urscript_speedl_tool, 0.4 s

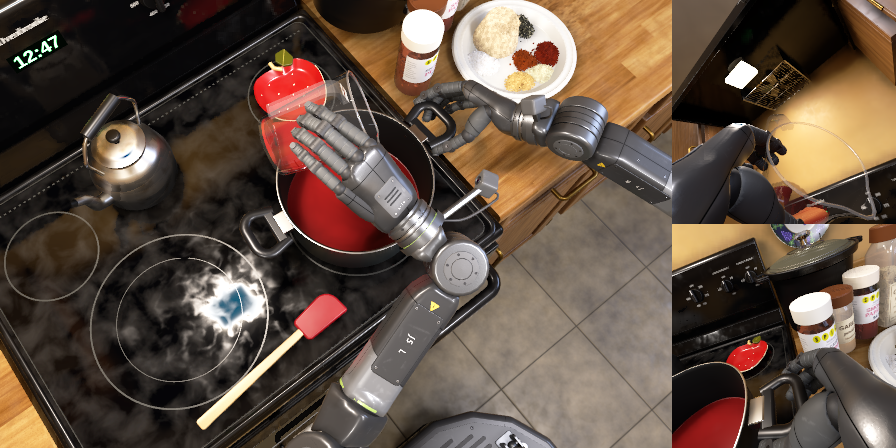R 157 907 504, -79 57 -21, -25 0 97, 61, tips 15 6 124, 21 94 125, 4 70 125, -12 77 122, -28 79 109. L -10 700 376, -70 28 66, 30 95 -9, 83, tips 14 7 124, 21 -94 126, 4 -88 127, -12 -87 121, -28 -88 109. Camera 996, 0 94 35, 100 0 0

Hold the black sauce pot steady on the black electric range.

speedl(in_tool([0.000, 0.000, 0.000, 0.00, 0.00, 0.00]), a=5) # right
rq_move(132) # right
set_thumb([0.000, 0.000, 0.000]) # right
set_index([0.000, 0.000, 0.000]) # right
set_middle([0.000, 0.000, 0.000]) # right
set_ring([0.000, 0.000, 0.000]) # right
set_little([0.000, 0.000, 0.000]) # right
speedl(in_tool([0.031, -0.010, -0.021, 0.34, -0.10, 0.49]), a=5) # left
rq_move(73) # left
set_thumb([0.002, -0.005, 0.000]) # left
set_index([0.000, 0.004, -0.001]) # left
set_middle([0.001, -0.002, -0.002]) # left
set_ring([0.000, 0.000, 0.000]) # left
set_little([0.000, 0.000, 0.000]) # left
